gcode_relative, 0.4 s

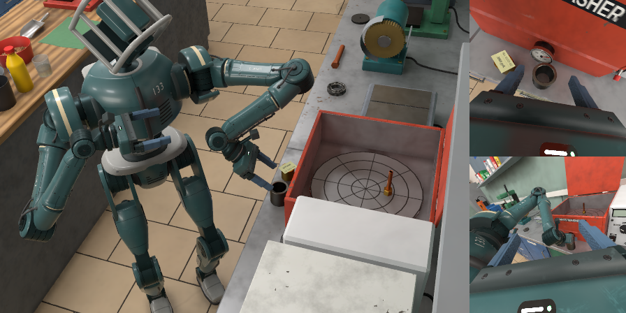R 284 12 362, 8 99 -8, 99 -8 -7, 110. L 366 293 102, 42 61 -67, 82 -57 0, 84. Camera 1398 -199 1254, -69 26 -68, 42 90 -8

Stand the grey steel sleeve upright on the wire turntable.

T2 G91 G1 X-0.9 Y-0.8 Z-5.2 A-0.3 B0.2 C0.1 S84.1
